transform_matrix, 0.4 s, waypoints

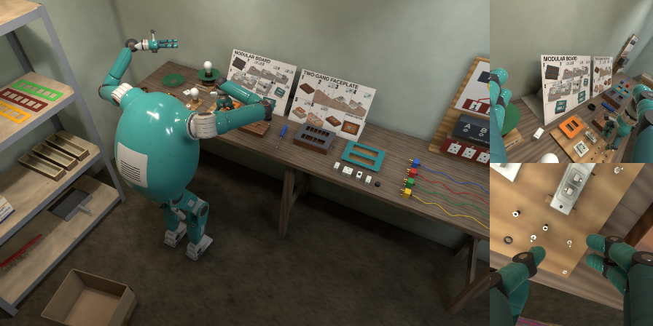R 422 -98 875, 3 -7 -100, 56 -82 8, 43, tips 0 -36 146, 12 23 147, -12 23 147. L 501 281 1193, 64 -76 -7, -70 -62 35, 126, tips 0 75 145, 12 -74 147, -12 -74 147. Base. Camera -862 -991 2171, 58 35 -73, 51 -86 0
right matrix: 0.825 0.565 0.027 0.422 0.565 -0.822 -0.074 -0.098 -0.020 0.077 -0.997 0.875; gripper: 0.043; thumb: 0.000 -0.036 0.146; index: 0.012 0.023 0.147; middle: -0.012 0.023 0.147
left matrix: 0.310 -0.699 0.644 0.501 0.178 -0.623 -0.762 0.281 0.934 0.351 -0.069 1.193; gripper: 0.126; thumb: 0.000 0.075 0.145; index: 0.012 -0.074 0.147; middle: -0.012 -0.074 0.147
base: 0.000 0.000 0.000

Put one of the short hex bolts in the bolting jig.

right matrix: 0.825 0.564 0.027 0.423 0.564 -0.822 -0.074 -0.098 -0.019 0.076 -0.997 0.876; gripper: 0.016; thumb: 0.000 -0.020 0.146; index: 0.012 0.014 0.147; middle: -0.012 0.014 0.147
